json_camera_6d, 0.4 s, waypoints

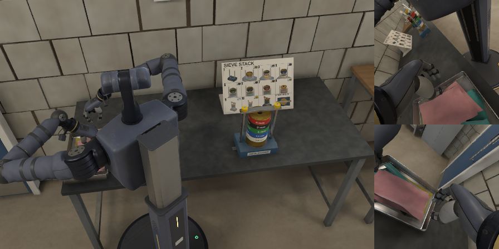R -481 -26 1734, 0 73 69, -99 9 -10, 24, tips 15 28 124, 24 66 126, 6 66 125, -10 40 66, -22 39 60. L -446 108 1592, 6 72 69, -99 13 -5, 25, tips 15 -27 125, 23 -66 125, 6 -67 125, -10 -40 66, -21 -39 59. Base. Camera 1324, -3 -72 -69
{"right": {"position": [-0.481, -0.026, 1.734], "rotation": [0.134, 0.678, -0.722, -0.991, 0.094, -0.095], "gripper": 0.024, "thumb": [0.015, 0.028, 0.124], "index": [0.024, 0.066, 0.126], "middle": [0.006, 0.066, 0.125], "ring": [-0.010, 0.040, 0.066], "little": [-0.022, 0.039, 0.060]}, "left": {"position": [-0.446, 0.108, 1.592], "rotation": [0.130, 0.682, -0.719, -0.990, 0.130, -0.055], "gripper": 0.025, "thumb": [0.015, -0.027, 0.125], "index": [0.023, -0.066, 0.125], "middle": [0.006, -0.067, 0.125], "ring": [-0.010, -0.040, 0.066], "little": [-0.021, -0.039, 0.059]}, "base": [0.000, 0.000, 0.000]}

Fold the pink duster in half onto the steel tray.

{"right": {"position": [-0.482, -0.041, 1.719], "rotation": [0.134, 0.679, -0.722, -0.991, 0.094, -0.096], "gripper": 0.083, "thumb": [0.015, -0.006, 0.124], "index": [0.024, 0.099, 0.125], "middle": [0.006, 0.100, 0.125], "ring": [-0.010, 0.040, 0.066], "little": [-0.021, 0.039, 0.060]}, "left": {"position": [-0.447, 0.093, 1.578], "rotation": [0.130, 0.683, -0.719, -0.990, 0.131, -0.055], "gripper": 0.082, "thumb": [0.015, 0.006, 0.124], "index": [0.024, -0.099, 0.125], "middle": [0.006, -0.099, 0.125], "ring": [-0.010, -0.040, 0.065], "little": [-0.021, -0.039, 0.059]}, "base": [0.000, 0.000, 0.000]}
